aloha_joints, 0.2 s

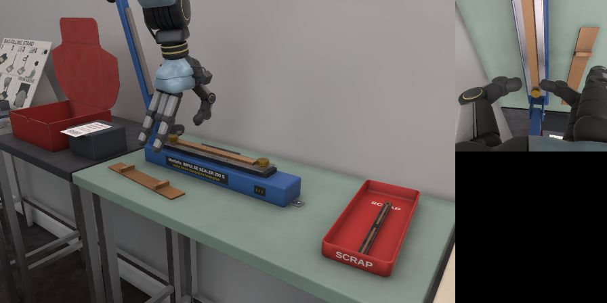R joints 78 51 55 111 116 -41 36, 599 -382 113, 17 -5 -98, -91 37 -18, 32, tips 0 -29 157, 30 116 165, 0 26 160, -30 117 164. Torso joints 532. Base. Camera -168 -847 382, 85 40 -35, 43 -90 0
[1.354, 0.896, 0.962, 1.944, 2.028, -0.713, 0.620, 0.21, 0.000, -0.029, 0.157, 0.030, 0.116, 0.165, 0.000, 0.026, 0.160, -0.030, 0.117, 0.164, 0.532, 0.000, 0.000, 0.000]

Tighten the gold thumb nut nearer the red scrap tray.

[1.402, 0.886, 0.958, 1.962, 1.930, -0.656, 0.509, 0.21, 0.000, -0.029, 0.158, 0.030, 0.122, 0.159, 0.000, 0.027, 0.160, -0.030, 0.122, 0.160, 0.531, 0.000, 0.000, 0.000]
